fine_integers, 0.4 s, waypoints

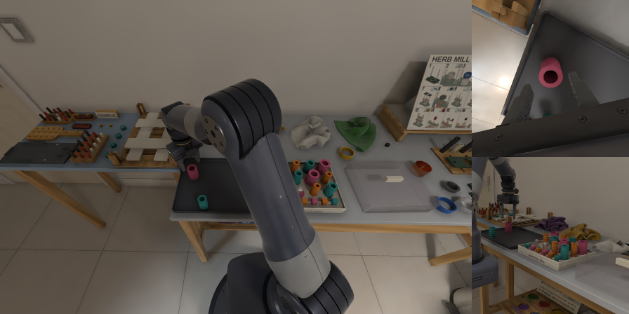R 471 327 891, 0 0 -100, 66 -75 0, 56. Base. Head 0 50. Camera 18 155 1472, 64 0 -77, 0 -100 0
47129,32701,89051,29331,11144,-22,5555,0,0,0,-7,8765

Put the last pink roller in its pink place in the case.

47262,32613,84857,29312,11136,22,5555,-3,-19,3,-5,8767
